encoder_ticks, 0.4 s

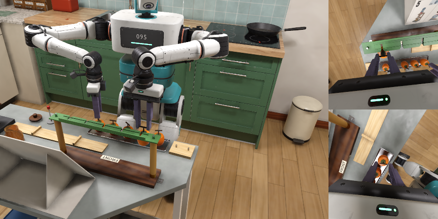R joints 94 44 -102 126 -93 81 -23, 349 -151 110, 0 0 -100, -97 -26 0, 43. L joints 105 22 -100 74 -76 90 -135, 541 123 223, 0 0 -100, -9 -100 0, 30. Torso joints 341. Base. Camera 1328 354 806, -83 -17 -53, -22 98 3
3122,2544,883,3476,993,2965,1783,43,3241,2303,910,2887,1189,3071,514,30,341,0,0,2048

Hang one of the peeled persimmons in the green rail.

3100,2542,868,3472,961,2950,1784,40,3226,2253,912,2773,1184,3082,452,27,341,0,0,2048
